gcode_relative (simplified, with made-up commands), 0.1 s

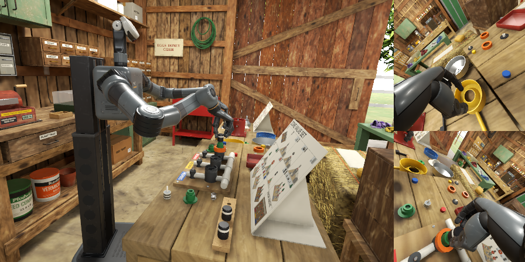R 563 -92 143, 0 0 -100, 94 35 0, 32, tips 16 16 124, 25 64 125, 6 64 124, -13 42 57. L 609 356 130, -1 1 -100, -98 18 1, 16, tips 17 -24 123, 26 -69 124, 6 -44 75, -13 -40 66. Base. Camera 413 -1170 431, 2 97 -25, 100 -1 4

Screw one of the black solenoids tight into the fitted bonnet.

T1 G91 G1 X4.9 Y4.5 Z-0.1 A0.0 B0.0 C0.0 S28.9
T1 M100 (thumb) 0.1 -1.5 0.1
T1 M100 (index) 0.6 2.2 0.1
T1 M100 (middle) 0.0 2.0 0.0
